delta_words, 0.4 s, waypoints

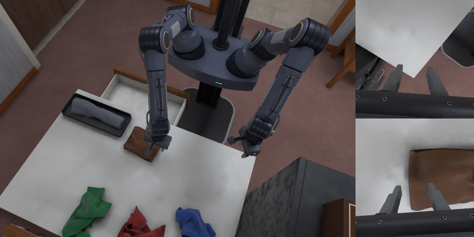R -45 1093 436, -6 100 3, -93 -7 37, 50. L 319 988 385, 0 100 0, -15 0 99, 44. Base. Camera 1940, 4 88 47, 100 -5 0

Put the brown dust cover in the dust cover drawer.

R down 33 L right 0 B500500500
